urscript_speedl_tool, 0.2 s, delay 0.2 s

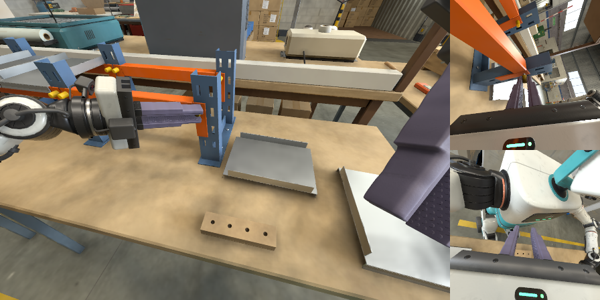R 131 108 56, -50 71 -50, -86 -44 25, 32. L -65 194 324, 88 21 42, 26 -96 -6, 12. Base. Head -7 43. Camera 371, 0 68 73, 100 0 0

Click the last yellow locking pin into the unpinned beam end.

speedl(in_tool([0.000, 0.000, 0.000, 0.00, 0.00, 0.00]), a=5) # right
rq_move(192) # right
speedl(in_tool([0.021, 0.000, 0.016, 0.00, 0.00, 0.00]), a=5) # left
rq_move(255) # left
set_base([-0.001, 0.001, 0.00])
set_head([0.00, 0.00])
